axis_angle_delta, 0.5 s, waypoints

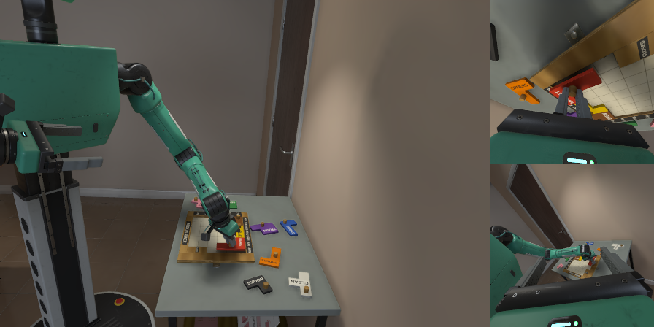R 411 -88 518, 11 98 -17, 94 -16 -30, 110. L 462 376 54, 6 41 -91, -99 10 -2, 15. Base. Camera 1020 -366 727, -54 77 -36, 80 60 7

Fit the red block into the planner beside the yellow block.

right position: 0.0 0.0 0.0; rotation: 0.42 -0.91 -0.02 0.1
left position: -0.1 0.2 -1.0; gripper: 0.0
base: 0.0 0.0 0.0
